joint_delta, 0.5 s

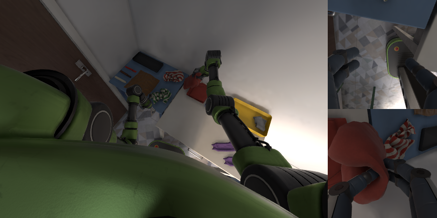R joints -11 47 46 -8 -93 -63, 741 -37 953, 19 51 -84, 20 81 54, 2, tips 0 -10 143, 12 8 147, -12 9 147. L joints 16 -10 112 38 -115 76, 372 244 860, 0 2 -100, -18 -98 -2, 75, tips 0 47 146, 12 -45 146, -12 -45 147. Torso joints 689. Base. Camera 90 19 1670, 37 12 -92, 31 -95 0

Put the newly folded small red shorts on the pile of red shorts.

R523483479567567482498t500525486i500476486m500475486 L500500500500500500501t500500500i500500500m500500500
